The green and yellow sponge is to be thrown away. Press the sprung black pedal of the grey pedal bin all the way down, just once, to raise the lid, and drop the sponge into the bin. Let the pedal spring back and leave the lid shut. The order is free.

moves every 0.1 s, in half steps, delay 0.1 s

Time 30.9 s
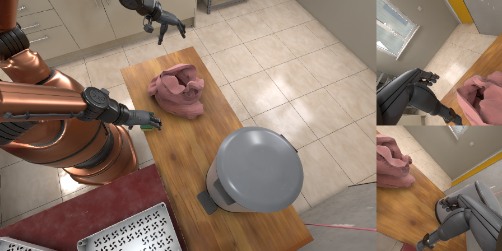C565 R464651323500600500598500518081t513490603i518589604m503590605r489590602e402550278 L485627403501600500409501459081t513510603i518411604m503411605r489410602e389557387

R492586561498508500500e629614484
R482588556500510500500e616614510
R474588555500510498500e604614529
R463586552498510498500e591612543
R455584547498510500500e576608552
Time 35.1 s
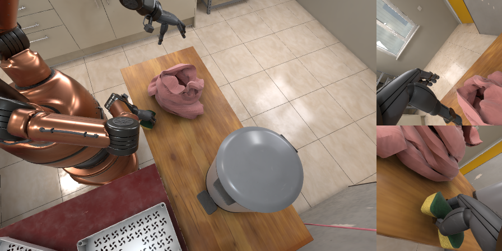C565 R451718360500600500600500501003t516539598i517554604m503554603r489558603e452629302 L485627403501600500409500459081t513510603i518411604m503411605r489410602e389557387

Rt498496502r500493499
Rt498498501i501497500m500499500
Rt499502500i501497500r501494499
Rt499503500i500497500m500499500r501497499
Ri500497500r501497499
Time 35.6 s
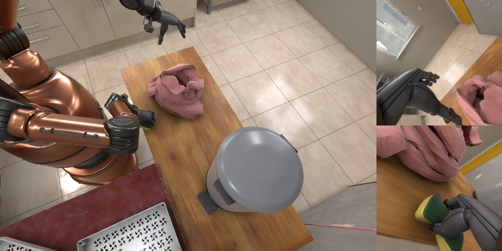C565 R451718360500600500600500501020t513523604i518556605m504554605r489554603e452629302 L485627403501600500409500459081t513510603i518411604m503411605r489410602e389557387

Rt500505499m500499500
Ri500497499r500497499
R502492498
R505466493m500499499
R507436487t499508499
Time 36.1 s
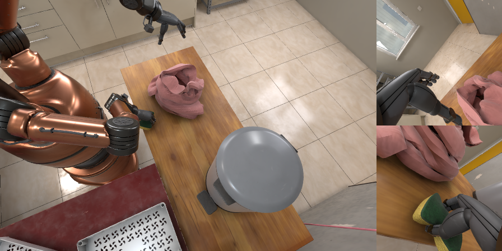C565 R451718360500600500600500501026t514518605i518558606m504555606r489554603e452628301 L485627403501600500409500459081t513510603i518411604m503411605r489410602e389557387

R508410483e499424468 Le502500500
R512398479e492410459
R519396472t499508499e483400452
R524404463e472402443
R536430442500496500500e460414424
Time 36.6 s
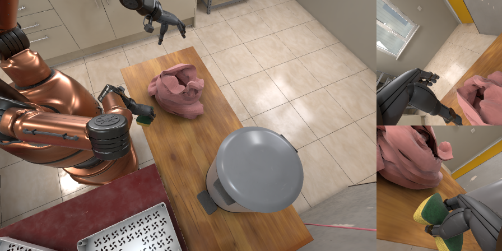C565 R454695354500600500600500501027t513517605i518558606m504556605r489555603e450607292 L485627403501600500409500459081t513510603i518411604m503411605r489410602e389557387

R548456423502492498500e449426413
R555480412502490498500e445444413
R557494408502490498500e443460421
R558500405502490496500e445468431
R558500405502490496500e446472441
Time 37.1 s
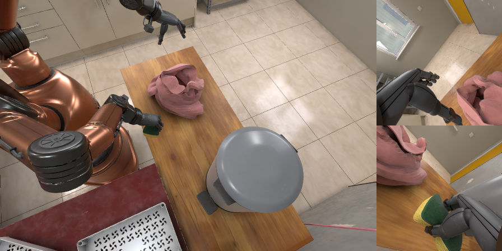C565 R467684334502600501600498509028t513517605i518558606m504556605r489555603e437589271 L485627403501600500409500459081t513510603i518411604m503411605r489410602e389557387

R557500408502490496500e451478451
R559500407502490496500e455484458
R559500407502490496500e462490466
R559500407502490498500e469496471
R559500407502490498500e477502476
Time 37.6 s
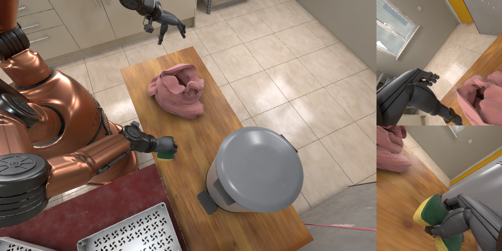C565 R483684309506600502598494518028t513517605i518558606m504556605r489555603e425584259 L485627403501600500409500459081t513510603i518411604m503411605r489410602e389557387

R559500407502490496500e484508480
R559500407502490496500e490514483
R559502407500490496500
R559510407500490496500
R557524414502492496500
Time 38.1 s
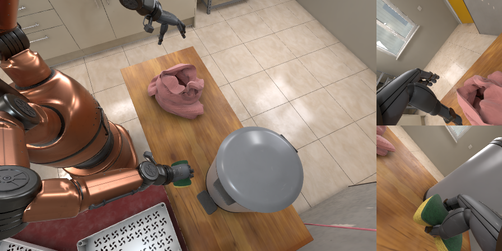C565 R499684283508600503596491527028t513517605i518558606m504556605r489555603e421586254 L485627403501600500409501459081t513510603i518411604m503411605r489410602e389557387

R550546422502494498500
R543560431500496498500
R535560448
R524548465
R510526483
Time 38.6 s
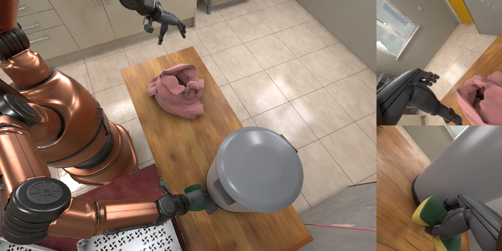C565 R510695264510599504594490532028t513517605i518558606m504556605r489555603e426603251 L485627403501600500409501459081t513510603i518411604m503411605r489410602e389557387

hold
hold
hold
hold
hold
R500496500
